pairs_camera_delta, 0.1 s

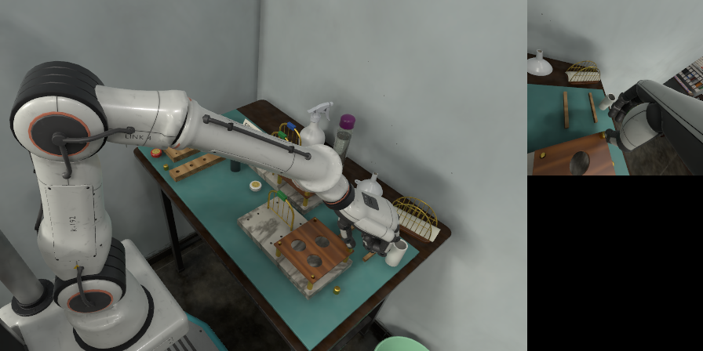R 235 160 845, 2 73 69, 100 0 -3, 28, tips 21 42 176, 33 92 178, 9 91 178, -14 57 94, -30 56 84. Base. Camera 808, 5 -73 -69

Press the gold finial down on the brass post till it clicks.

position x=-3 y=+12 z=+9 rotation rx=-0.3 ry=+0.1 rz=+0.0 grip=+2 thumb thumb_x=+0 thumb_y=-1 thumb_z=+1 index index_x=+0 index_y=+1 index_z=+0 middle middle_x=+0 middle_y=+0 middle_z=+0 ring ring_x=+0 ring_y=+1 ring_z=+0 little little_x=+0 little_y=-1 little_z=+0
